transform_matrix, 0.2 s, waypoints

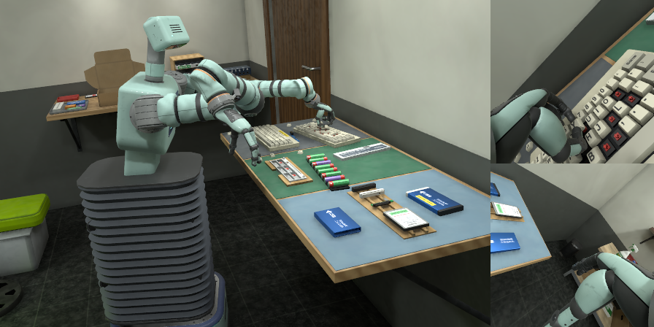R 380 -591 1051, 0 0 -100, 60 -80 0, 81, tips 13 -10 103, 18 89 104, 3 90 105. L 710 226 860, 0 0 -100, -91 -42 1, 5, tips 15 -26 91, 16 -49 92, 6 -37 55. Base. Camera 405 -1626 1413, -2 94 -35, 100 -1 -9
right matrix: 0.802 0.597 0.002 0.380 0.597 -0.802 0.001 -0.591 0.002 0.001 -1.000 1.051; gripper: 0.081; thumb: 0.013 -0.010 0.103; index: 0.018 0.089 0.104; middle: 0.003 0.090 0.105
left matrix: 0.424 -0.906 -0.004 0.710 -0.906 -0.423 -0.005 0.226 0.003 0.006 -1.000 0.860; gripper: 0.005; thumb: 0.015 -0.026 0.091; index: 0.016 -0.049 0.092; middle: 0.006 -0.037 0.055
base: 0.000 0.000 0.000

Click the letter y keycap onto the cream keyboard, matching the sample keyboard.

right matrix: 0.802 0.597 0.002 0.380 0.597 -0.802 0.000 -0.591 0.002 0.001 -1.000 1.052
left matrix: 0.447 -0.895 -0.003 0.711 -0.895 -0.447 0.004 0.226 -0.005 0.001 -1.000 0.856; gripper: 0.000; thumb: 0.015 -0.029 0.088; index: 0.016 -0.045 0.090
